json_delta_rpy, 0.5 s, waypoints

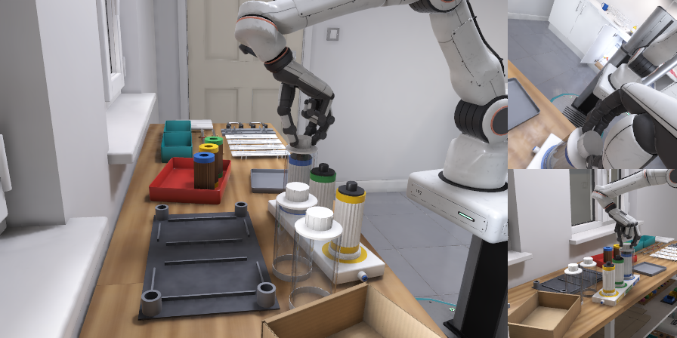R 526 -119 220, -1 -1 -100, -100 -1 1, 30, tips 5 40 174, 35 88 177, 10 95 178, -15 61 79, -31 60 72. Base. Camera 1004 760 484, -35 -87 -33, -93 37 3

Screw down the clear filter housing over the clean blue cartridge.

{"arm": {"position": {"x": 0.0, "y": 0.1, "z": 0.4}, "rotation": {"roll": 0.1, "pitch": 0.0, "yaw": 0.1}, "grip": 0.23, "thumb": {"thumb_x": -0.3, "thumb_y": -1.5, "thumb_z": 0.2}, "index": {"index_x": 0.0, "index_y": 1.0, "index_z": 0.0}, "middle": {"middle_x": -0.2, "middle_y": 1.2, "middle_z": 0.1}, "ring": {"ring_x": -0.3, "ring_y": 0.5, "ring_z": -0.4}, "little": {"little_x": 0.7, "little_y": -0.1, "little_z": 0.0}}, "base": {"forward": 0.0, "left": 0.1, "turn_left": 0.0}}
